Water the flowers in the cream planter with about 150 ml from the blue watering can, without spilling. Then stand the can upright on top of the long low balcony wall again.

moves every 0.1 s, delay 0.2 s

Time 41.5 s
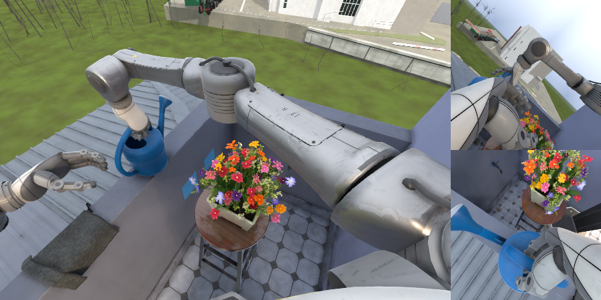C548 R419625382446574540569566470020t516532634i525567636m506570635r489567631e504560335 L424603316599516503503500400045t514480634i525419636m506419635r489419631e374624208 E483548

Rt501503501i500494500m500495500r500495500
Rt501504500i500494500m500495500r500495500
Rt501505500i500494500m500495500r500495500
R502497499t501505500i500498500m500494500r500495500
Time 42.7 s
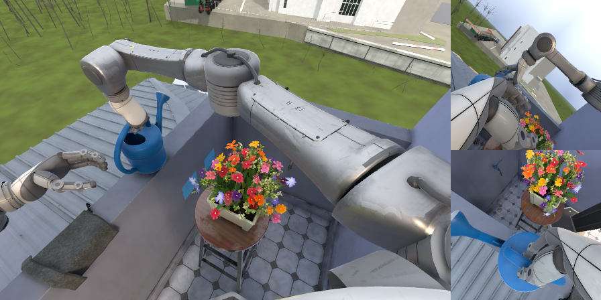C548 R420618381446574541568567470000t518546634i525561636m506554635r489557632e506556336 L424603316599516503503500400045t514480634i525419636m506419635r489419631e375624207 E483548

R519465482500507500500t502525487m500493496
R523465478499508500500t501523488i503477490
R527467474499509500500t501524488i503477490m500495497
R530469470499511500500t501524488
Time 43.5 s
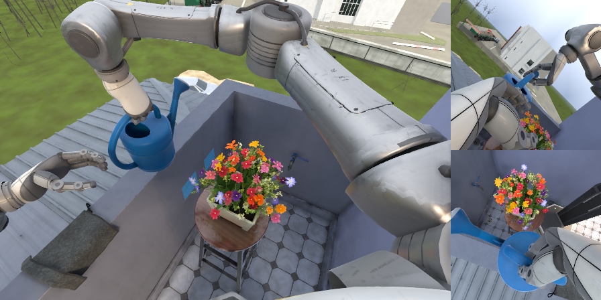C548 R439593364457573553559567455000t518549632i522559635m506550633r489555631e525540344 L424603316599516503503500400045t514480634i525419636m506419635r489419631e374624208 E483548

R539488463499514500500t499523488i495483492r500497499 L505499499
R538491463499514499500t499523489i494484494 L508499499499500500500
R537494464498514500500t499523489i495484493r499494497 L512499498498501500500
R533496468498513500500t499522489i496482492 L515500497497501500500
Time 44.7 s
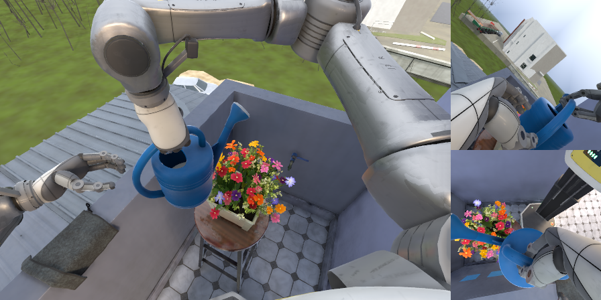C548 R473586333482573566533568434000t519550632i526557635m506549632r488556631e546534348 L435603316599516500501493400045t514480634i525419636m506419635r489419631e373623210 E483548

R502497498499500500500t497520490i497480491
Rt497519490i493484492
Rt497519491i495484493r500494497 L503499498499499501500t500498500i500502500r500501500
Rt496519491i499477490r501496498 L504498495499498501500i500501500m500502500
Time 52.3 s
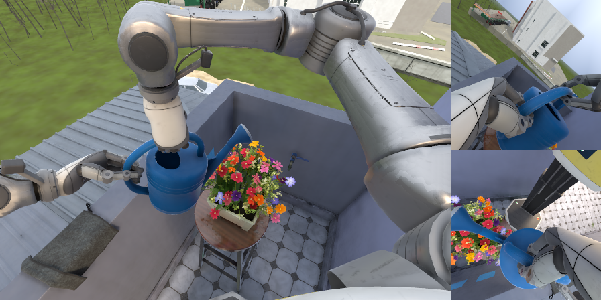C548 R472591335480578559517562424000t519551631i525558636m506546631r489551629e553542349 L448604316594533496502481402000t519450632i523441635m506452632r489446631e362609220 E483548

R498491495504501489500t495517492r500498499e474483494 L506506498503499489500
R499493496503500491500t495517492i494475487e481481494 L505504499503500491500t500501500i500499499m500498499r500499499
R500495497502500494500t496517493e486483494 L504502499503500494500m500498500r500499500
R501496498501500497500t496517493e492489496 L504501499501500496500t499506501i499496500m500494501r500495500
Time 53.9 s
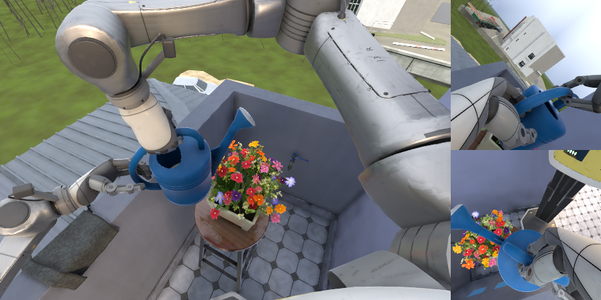C548 R471587333499575567532563430000t519551632i525557636m506546632r489552630e537529346 L451607316600509498499490401032t515473634i525424635m507425635r489425631e378628212 E483548

Rt498518492
Rt498518492 Lt500501500i500496500m500499500r499498500
Rt498518492 L498499499t499505500i500492500m500495500r499495500
Rt498518492 L492498499t499506500i500489500m500494500r500494500
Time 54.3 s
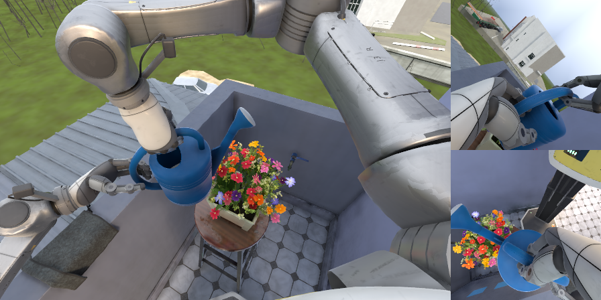C548 R471587333499575567532563430000t519551632i525557636m506546632r489552630e537529346 L450607316600509498499490401032t515473634i525424636m507425635r489425631e378628212 E483548

Rt499518492 L482497500i500493500r500495500
Rt499518492m500497499 L473496500i500501500
R500498500500499499500t499518492 L465496500i500504500
R498498502500498499500t499518491i494473486 L462495500i500504500e491491497
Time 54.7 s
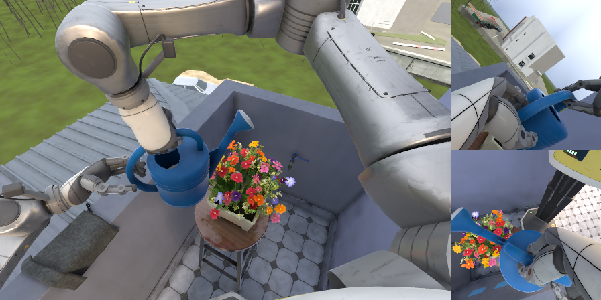C548 R470587333498575567532563430000t519551632i525557636m506546632r489551629e537529346 L445607316600509498499490401046t514479634i525414635m507419635r489419631e377627211 E483548

R494497504501497500500t499519491 L463495500e491491498
R490497507501495501500t499519491r500499500 L469496500e493493500
R485498511502493501500t499519491 L478497500e495495502
R482498515502491501500t500519491 L488497500
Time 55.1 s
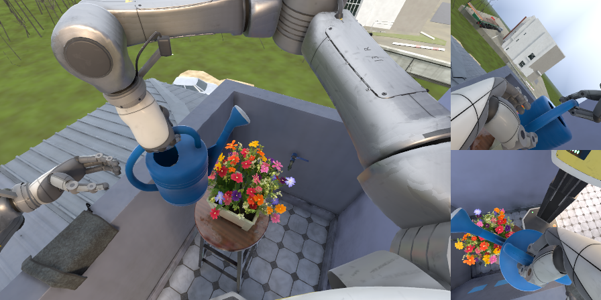C548 R469587334497574567534564431000t519551632i525557636m506546632r489551630e536529345 L431605316600510498499490401044t514479634i525418636m507419635r488418631e374624209 E483548

R478499520502489502500t500519491 L495498499
R474500523502487502500t500519491
R470501526503486501500t500519491 L502499499
R468502529503485501500t500519491
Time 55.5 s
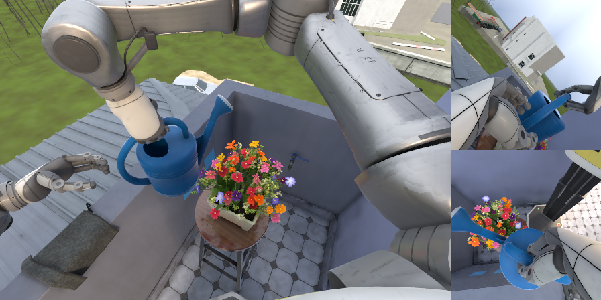C548 R458587342486572568542567439000t519550632i525557636m506546632r489551630e532529345 L423605316600509498499490401044t514479634i525419636m507419635r488418631e373622209 E483548

R468505530502485501500t500519491
R469508530501485501500t500519491
R469512531501485501500t500519491
R469516531501486501500t501519491
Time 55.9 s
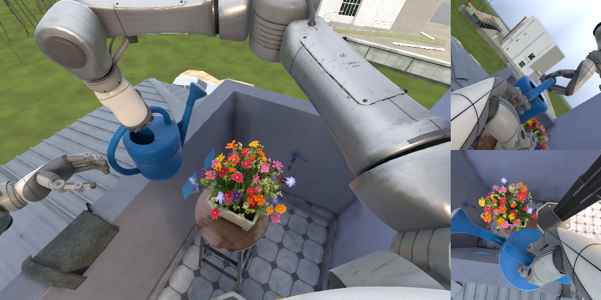C548 R445589353473570566552568449000t519550632i525557636m506546632r489551630e525531343 L424605316600509498499490401044t514479634i525419636m507419635r488418631e373622209 E483548

R471519530500486501500t501519491
R472521528500487501500t501519491
R475523525501488501500t501519491
R479525521501490501500t501519491
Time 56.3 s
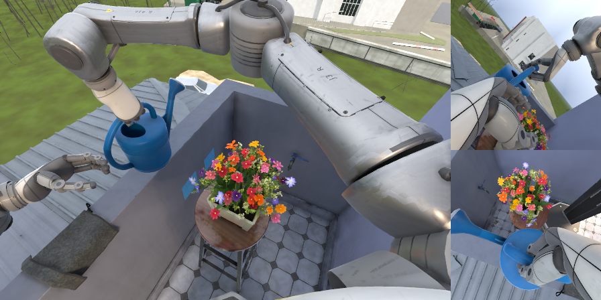C548 R430597368458570558562569462000t519551632i525557636m506546632r489551630e517538341 L424605316600509498499490401044t514479634i525419636m507419635r488418631e373622209 E483548

R483524517501491501500t501519491
R487523514501493501500t501519491
R491520510500495500500t501519491
R494517506500496500500t501519491
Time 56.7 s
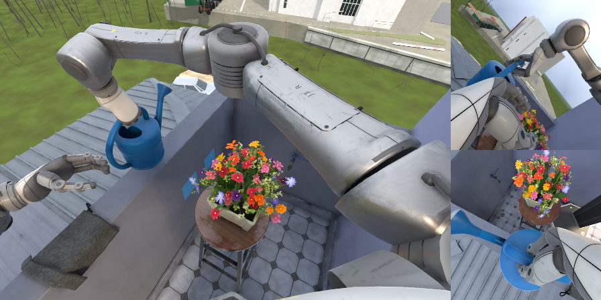C548 R420609377450570552566569471000t519551632i525557636m506546632r489551630e508546337 L424605316600509498499490401044t514479634i525419636m507419635r488418631e373622209 E483548

R497512502t502519491
R501507500t502519491
R502504499t502519491
R502502499t502519491
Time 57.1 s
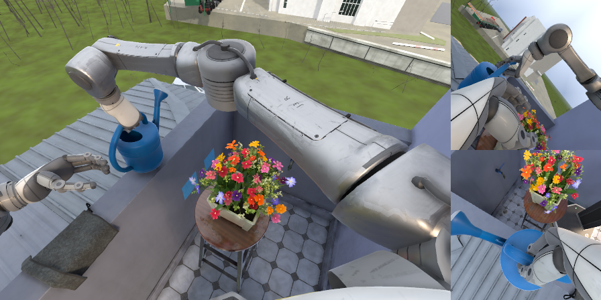C548 R416616380448569549567569474000t519551632i525557636m506546632r489551630e504552335 L424605316600509498499490401044t514479634i525419636m507419635r488418631e373622209 E483548

Rt502519491
Rt502519491
Rt502519491
R503497498t502519491
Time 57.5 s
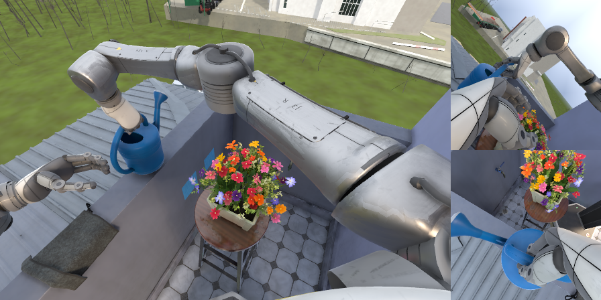C548 R416618380447569549567569474000t519551632i525557636m506546632r489551630e503553335 L424605316600509498499490401044t514479634i525419636m507419635r488418631e373622209 E483548

Rt502519491
R503499498t502519491
R503501498501500499500t503519491
R504505499502500499500t503519491
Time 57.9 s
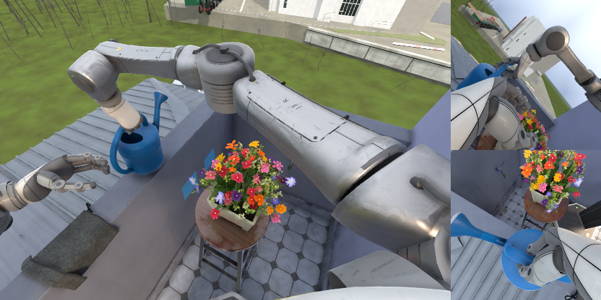C548 R416618380447569549567569474000t519551632i525557636m506546632r489551630e503553335 L424605316600509498499490401044t514479634i525419636m507419635r488418631e373622209 E483548

R504508499t503519491
R504510499502500500500t503519491
R504509499t503519491
R504507499t503519491
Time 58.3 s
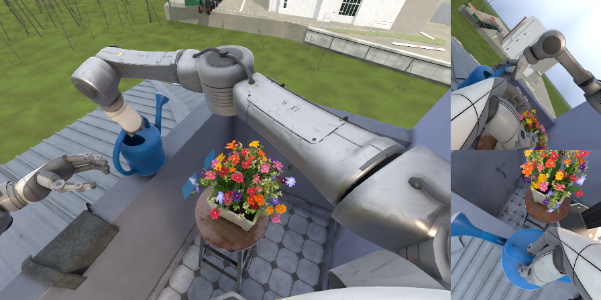C548 R417621380448569551568569476000t519551632i525557636m506546632r489551630e503555335 L424605316600509498499490401044t514479634i525419636m507419635r488418631e373622209 E483548

R503505499500500499500t503519491
R502502498t503519491
R502500498t503520491
Rt503520491
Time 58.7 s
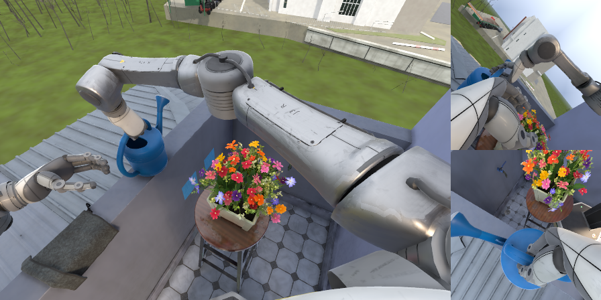C548 R417625381448568552568570477000t519550632i525557636m506546632r489551630e503557335 L424605316600510498499490401044t514479634i525419636m507419635r488418631e373622209 E483548

hold
hold
R502498499
Rt504521490
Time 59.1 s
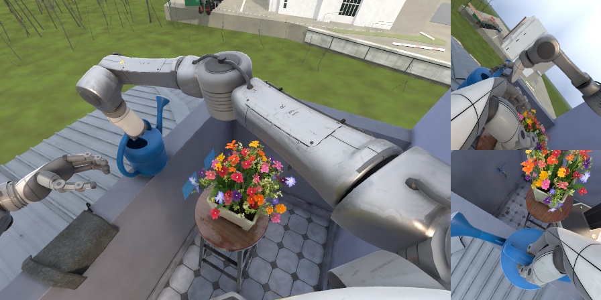C548 R417625381448568552568569477000t519550632i525557636m506546632r489551630e503557335 L424605316600509498499490401044t514479634i525419636m507419635r488418631e373622209 E483548

Rt507521490r500498499
Rt507521490
R502499499t504513495i496483493m500498499
Rt501502499i499497499m500499500r500501500
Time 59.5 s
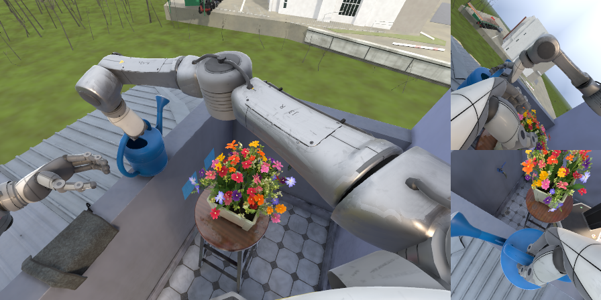C548 R417625381448568552568569477000t519550632i525557636m506546632r489550629e503557334 L424605316600509498499490401044t514479634i525419636m507419635r488418631e373622209 E483548

Rt500499500i501500500m500501500
Rt500498500i501501500r500502501
Ri500501499m499502500r500502500
Rt500497500m499503501r500502500
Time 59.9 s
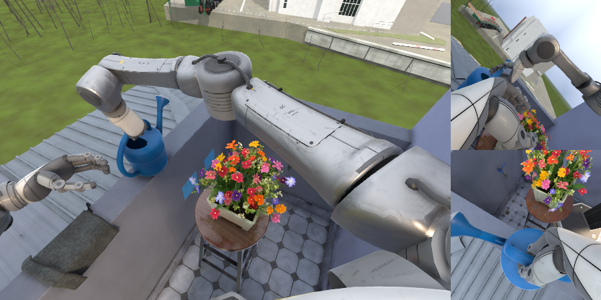C548 R417625381448568552568569477000t518549632i525559637m506546632r489551629e503557335 L424605316600509498499490401044t514479634i525419636m507419635r488418631e373622209 E483548

Rt499494500i500503500m500506501r500504500
Rt498486501i500505500m500512502r500509501
Rt497482502i500508500m500517504r500512501
Rt497482502i500509499m500520504
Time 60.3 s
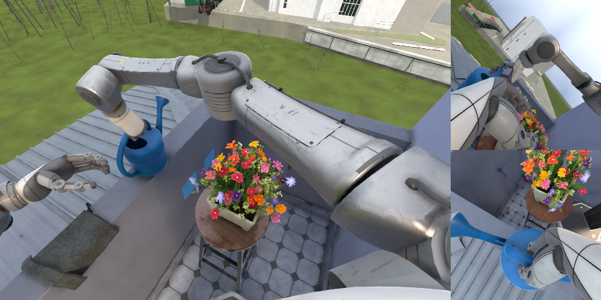C548 R417625381448568552568569477000t519549631i525562636m505547631r489553630e503557334 L424605316600509498499490401044t514479634i525419636m507419635r488418631e373622209 E483548

Ri500506500m500514502r500511501
Rt499497501i500502500
Rm501503500
Rr499501500
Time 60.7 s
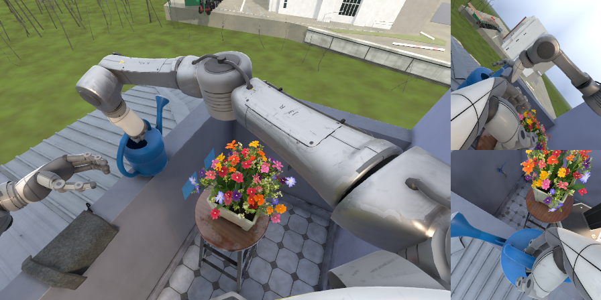C548 R417625381448568552568569477024t515530633i525571636m505569635r489567631e503557334 L424605316600509498499490401044t514479634i525419636m507419635r488418631e373622209 E483548

R503498498t500499500i500502500m501502500r499503500
R504497496t499495500i500506500m500506500r500506500
R507494494t499493500i500508500m500508500r500508500
R511488491
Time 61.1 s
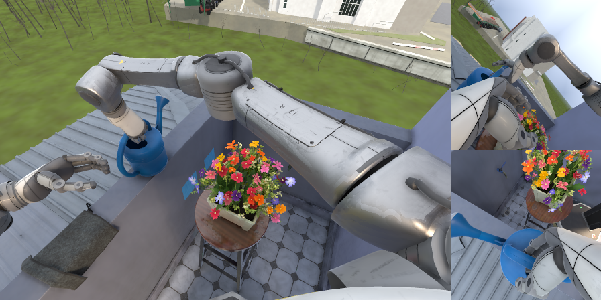C548 R417625381448568552568569477028t515529634i525572636m507573635r488573631e503557335 L424605316600509498499490401044t514479634i525419636m507419635r488418631e373622209 E483548

R514482487500500501500
R517476484
R519470482
R519464481
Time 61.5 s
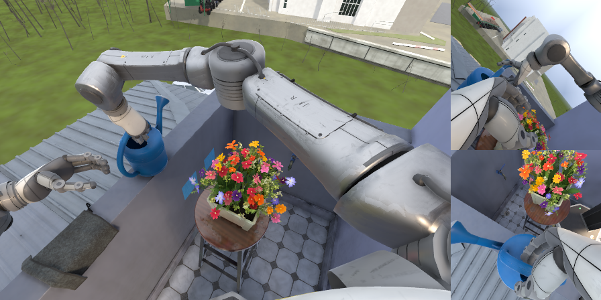C548 R421620376448568552568570477041t514522634i525579636m506580635r489580631e508553338 L424605316600509498499490401044t514479634i525419636m507419635r488418631e373622209 E483548

R521462480
R525462480
R530467480
R536474480
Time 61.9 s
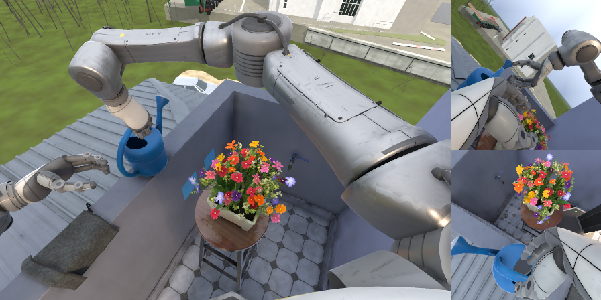C548 R428607370448567552567570477041t514522634i525580636m506580635r489580631e518543342 L424605316600509498499490401044t514479634i525419636m507419635r488418631e373622209 E483548

R540480480
R539485482
R533489484
R523492489500500499500
